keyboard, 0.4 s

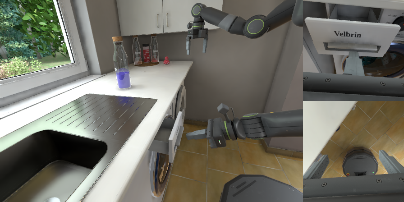R 264 101 896, 0 100 0, 91 0 42, 110. L 125 358 441, -84 41 35, 38 -1 93, 0. Camera 1089, -3 41 91, 100 7 0

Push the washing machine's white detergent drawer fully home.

L> a39 f1 w13 i2 j4
